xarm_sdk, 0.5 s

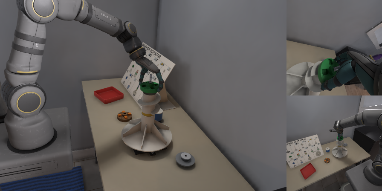R 487 74 275, 0 0 -100, 69 -73 0, 69, tips 12 -2 105, 18 80 106, 4 81 105. Base. Camera 193 -678 657, 30 83 -47, 95 -31 5
arm.set_servo_cartesian([486.9, 74.4, 275.4, -179.8, 0.0, 43.4])
arm.set_gripper_position(731)
arm.move_thumb(12.3, -1.5, 104.8)
arm.move_index(17.8, 80.2, 105.6)
arm.move_middle(3.5, 80.6, 105.4)
base.move(0.0, 0.0, 0.0)

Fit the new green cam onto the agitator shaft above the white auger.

arm.set_servo_cartesian([486.8, 74.7, 260.0, -179.8, 0.0, 43.5])
arm.set_gripper_position(769)
arm.move_thumb(12.5, -3.7, 104.5)
arm.move_index(18.1, 82.0, 105.4)
arm.move_middle(3.4, 82.9, 105.3)
base.move(-0.2, 0.1, 0.0)
